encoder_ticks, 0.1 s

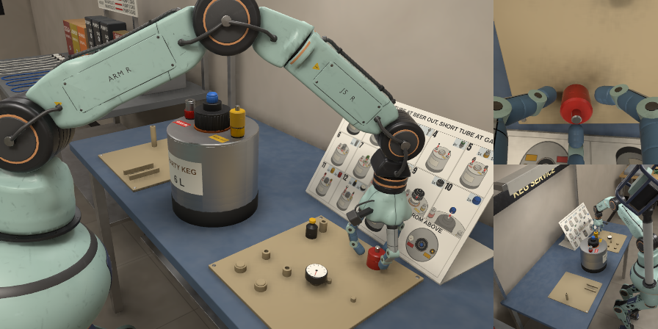R joints 35 48 72 8 51 -99, 481 -352 33, 0 1 -100, 50 87 1, 47, tips 0 -31 146, 27 15 146, -27 16 147. Torso joints 222. Base. Camera -136 -755 556, 53 73 -43, 81 -59 1
2443,2598,2872,2137,2632,917,47,0,-31,146,27,15,146,-27,16,147,222,0,0,2048

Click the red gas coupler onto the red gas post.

2443,2598,2873,2136,2632,918,34,0,-21,146,18,10,146,-18,11,147,222,0,0,2048
